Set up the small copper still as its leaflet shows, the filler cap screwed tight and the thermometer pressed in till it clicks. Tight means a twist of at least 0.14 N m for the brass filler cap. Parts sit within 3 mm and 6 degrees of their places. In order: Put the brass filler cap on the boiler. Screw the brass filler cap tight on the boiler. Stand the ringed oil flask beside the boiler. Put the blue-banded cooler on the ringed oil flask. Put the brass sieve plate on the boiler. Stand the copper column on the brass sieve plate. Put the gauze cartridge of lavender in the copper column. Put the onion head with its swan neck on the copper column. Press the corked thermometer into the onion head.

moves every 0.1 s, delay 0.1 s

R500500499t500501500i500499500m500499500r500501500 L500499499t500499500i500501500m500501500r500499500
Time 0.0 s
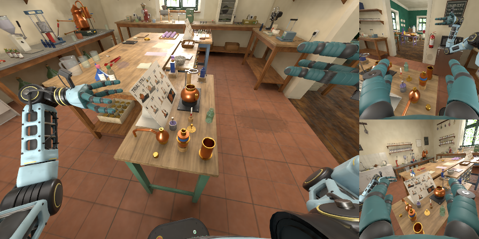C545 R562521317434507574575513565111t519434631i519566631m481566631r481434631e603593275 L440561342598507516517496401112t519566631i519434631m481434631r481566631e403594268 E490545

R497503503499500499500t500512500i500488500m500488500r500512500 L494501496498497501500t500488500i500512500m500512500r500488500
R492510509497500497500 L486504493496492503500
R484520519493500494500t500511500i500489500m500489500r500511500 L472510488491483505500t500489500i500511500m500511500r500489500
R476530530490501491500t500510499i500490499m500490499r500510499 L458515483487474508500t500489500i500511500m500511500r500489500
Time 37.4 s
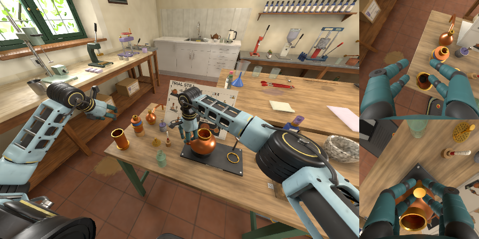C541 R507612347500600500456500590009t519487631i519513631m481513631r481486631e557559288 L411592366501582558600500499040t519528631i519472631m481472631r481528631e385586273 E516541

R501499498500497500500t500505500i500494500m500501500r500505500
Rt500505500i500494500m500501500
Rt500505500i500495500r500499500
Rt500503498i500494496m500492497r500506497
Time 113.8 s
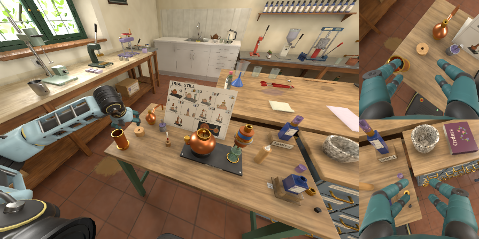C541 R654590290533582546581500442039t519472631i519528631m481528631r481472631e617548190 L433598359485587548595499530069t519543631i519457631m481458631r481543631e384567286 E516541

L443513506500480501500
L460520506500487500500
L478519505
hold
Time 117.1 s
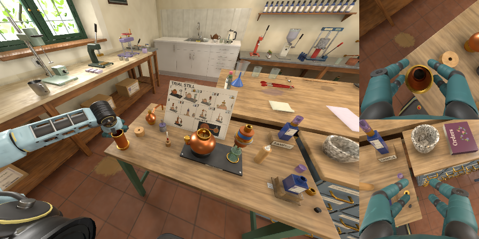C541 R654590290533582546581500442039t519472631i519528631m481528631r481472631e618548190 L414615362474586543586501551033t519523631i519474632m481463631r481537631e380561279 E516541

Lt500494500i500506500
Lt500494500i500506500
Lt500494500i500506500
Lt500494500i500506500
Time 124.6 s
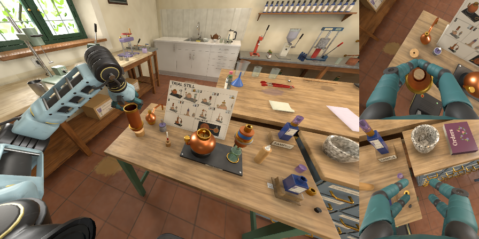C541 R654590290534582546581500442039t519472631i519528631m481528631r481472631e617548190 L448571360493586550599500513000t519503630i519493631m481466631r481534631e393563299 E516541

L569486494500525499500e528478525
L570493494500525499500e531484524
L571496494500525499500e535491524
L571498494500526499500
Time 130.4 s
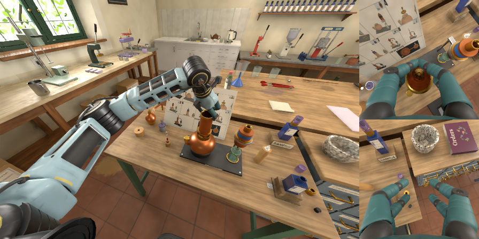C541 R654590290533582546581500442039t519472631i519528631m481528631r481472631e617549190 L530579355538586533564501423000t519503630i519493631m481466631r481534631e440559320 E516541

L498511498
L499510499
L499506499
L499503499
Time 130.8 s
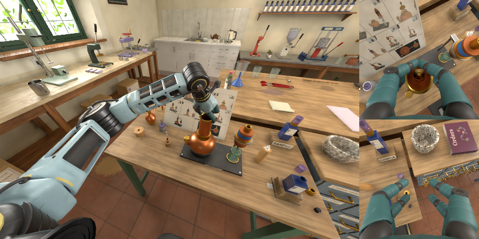C541 R654590290533582546581500442039t519472631i519528631m481528631r481472631e617549190 L530582355538586533564501423000t519503630i519493631m481466631r481534631e439561320 E516541

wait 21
Lt500483490i500528481m500535489r500465489
Lt500506499i500503495m500518496r500483496
Lt500527502i500474500m500498500r500502500
Lt500533502i500468501m500492500r500508500
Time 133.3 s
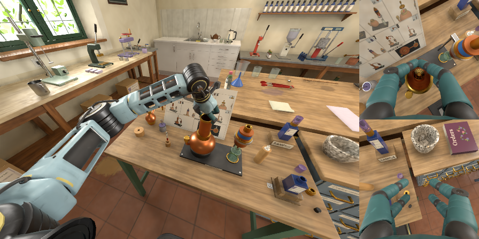C541 R654590290533582546581500442039t519472631i519528631m481528631r481472631e617549190 L530583355538586533564501423000t519504630i519493631m481466631r481534631e439561320 E516541

Li500467502m500492500r500509500
Lt500519499m500492500r500508500
Lm500497500r500503500
hold
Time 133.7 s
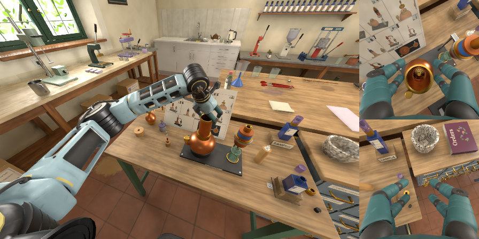C541 R654590290533582546581500442039t519472631i519528631m481528631r481472631e617549190 L530583355538586533564501423057t519536632i519463632m481459631r481542631e439562320 E516541

Lm500501500
Lr500499500
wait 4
L498499499
hold
hold
L496490498
L494480499t500494500i500506500m500506500r500494500
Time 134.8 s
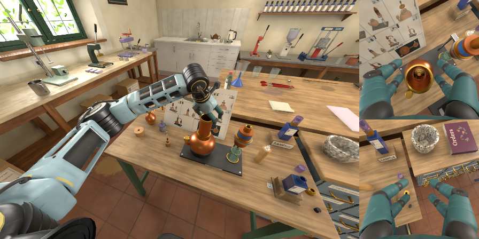C541 R654590290533582546581500442039t519472631i519528631m481528631r481472631e617549190 L530583355538586533564501423067t519542631i519459631m481458631r481542631e439561320 E516541

L484472504501496499500t500488500i500512500m500512500r500487500
L473471512501492499500t500488500m500512500
L459479522501487499500t500488500i500512500m500512500r500488500
L448486531501483499500t500489500i500512500m500512500r500488500
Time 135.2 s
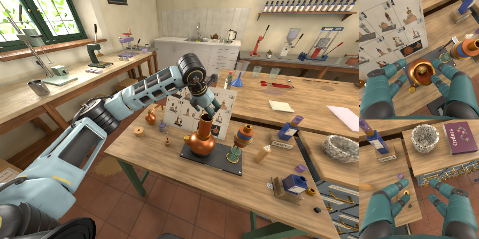C541 R654590290533582546581500442039t519472631i519528631m481528631r481472631e617549190 L525575357537586535567501426046t519531631i519469631m481468631r481532631e437559320 E516541

L441493536502481499500t500496499i500506498m500506499r500494499
L438497539502480499500t500488497i500519494m500518495r500482495
L438499540502479499500t500497499i500505499m500504499r500496499
L438502540502479499500t500489497i500516495m500516495r500485495
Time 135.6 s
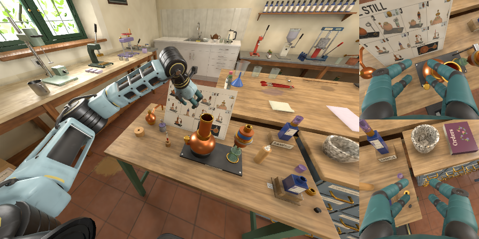C541 R654590290533582546581500442039t519472631i519528631m481528631r481472631e617549190 L508573368531585543580501441022t519520630i519482629m481481629r481519629e427558319 E516541

L438508540503479499500t500503501i500495502m500497502r500504502
L440516538503480499500t500496500i500506499m500508499r500493499
L443528536502481499500t500505502i500491503m500492503r500508503
L449539532502483499500
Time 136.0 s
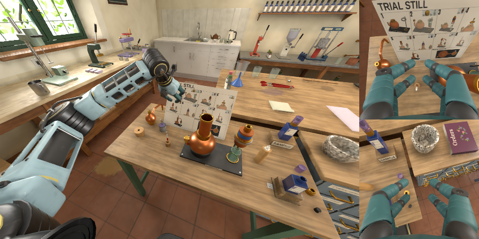C541 R654590290533582546581500442039t519472631i519528631m481528631r481472631e617549190 L489576381522583551591500460015t519517630i519486629m481486629r481514629e418559316 E516541

L455550528502485500500
L461557524502487500500t500502501
L467562521501488500500r500501501
L472562519501490499500
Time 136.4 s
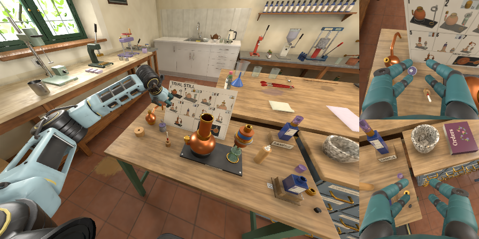C541 R654590290533582546581500442039t519472631i519528631m481528631r481472631e617549190 L476591390514583555597500475025t519521631i519480631m481479631r481521631e412564313 E516541

L480556516501493499500
L487547513501496500500
L494531508501498500500
hold
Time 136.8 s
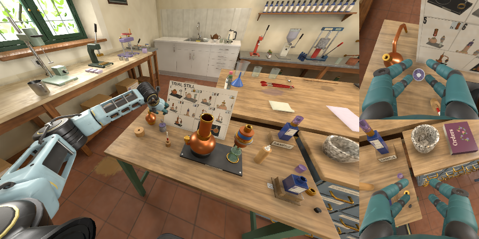C541 R654590290533582546581500442039t519472631i519528631m481528631r481472631e617549190 L470608395510582556598500482026t519521631i519479631m481479631r481521631e410569310 E516541

hold
hold
hold
hold
L500506499
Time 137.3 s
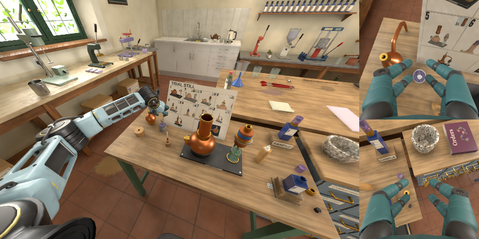C541 R654590290533582546581500442039t519472631i519528631m481528631r481472631e617549190 L469610396510582556599500483026t519521631i519479631m481479631r481521631e410571310 E516541

L500512499
L501520499
L500523499t500495500i500504500m500504500r500495500
L500524499
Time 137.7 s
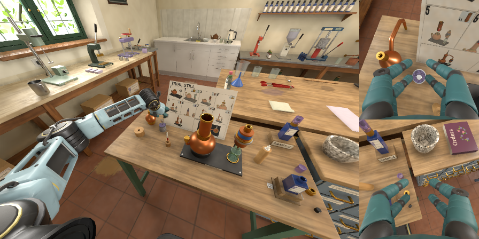C541 R654590290533582546581500442039t519472631i519528631m481528631r481472631e617549190 L470615396510582556599500483025t519521631i519480631m481479631r481520631e411573310 E516541

L499521499t500495500m500505500r500495500
L499514499t500495500i500504500m500505500r500494500
L499508499t500495500i500504500m500504500r500495500
Lt500495500m500504500r500495500
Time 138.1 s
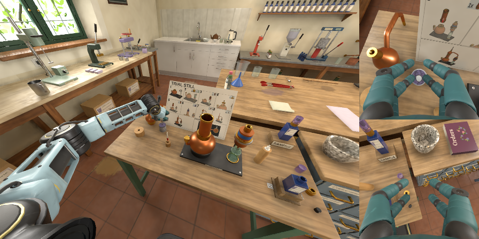C541 R654590290533582546581500442039t519472631i519528631m481528631r481472631e617549190 L470620396510582556598500483015t519515631i519484631m481484631r481515631e411574310 E516541

Lt500495500i500504500m500505500r500494500
Lt500495500i500504501m500499500r500499500
Lt500495500m500499500
Lt500495500i500504500r500500499
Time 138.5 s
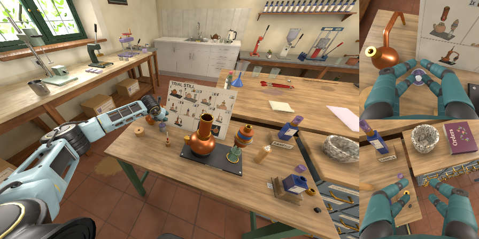C541 R654590290533582546581500442039t519472631i519528631m481528631r481472631e617549190 L470621396510582556598500483005t519509631i519488631m481485632r481513632e411575310 E516541

Lt500496500i500505500
Li500506500
hold
Lt500496498i500504498m500506498r500494498
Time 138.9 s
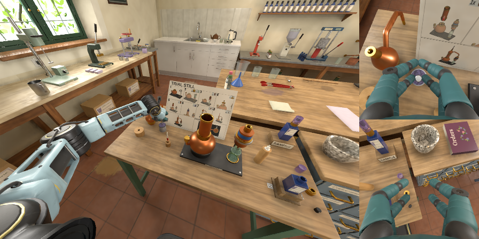C541 R654590290533582546581500442039t519472631i519528631m481528631r481472631e617549190 L470621396510582556598500483000t519505632i519492632m481484631r481513631e411575310 E516541

Lt500493496i500509495m500511496r500488496
Lt500489494i500515491m500517493r500483492
Lr500483493
Lt500490495i500515492r500484493
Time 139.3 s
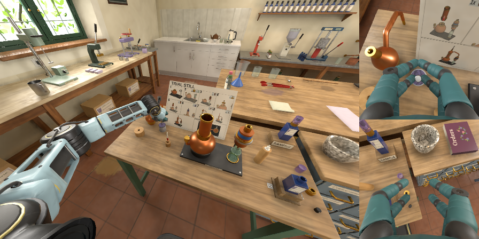C541 R654590290533582546581500442039t519472631i519528631m481528631r481472631e617549190 L470621396510582556598500483000t519504630i519493631m481486631r481511631e411575310 E516541

L499498499m500516493
L499494499
L499489499
L499482499
L499477499
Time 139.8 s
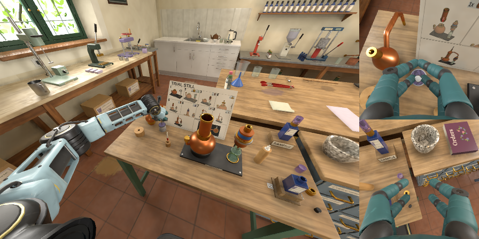C541 R654590290533582546581500442039t519472631i519528631m481528631r481472631e617549190 L470620396510582557598500483000t519504630i519493631m481486631r481510631e411574310 E516541

L499474499
L500475499
L499482499
hold
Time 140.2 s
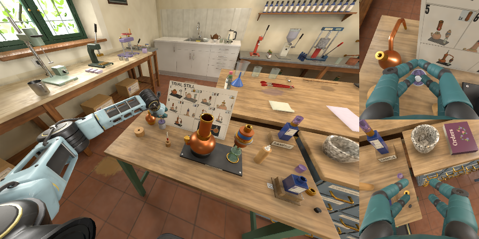C541 R654590290533582546581500442039t519472631i519528631m481528631r481472631e617549190 L470613396510582557598500483000t519504630i519493631m481486631r481510631e410572310 E516541

hold
hold
hold
L502491496500501500500
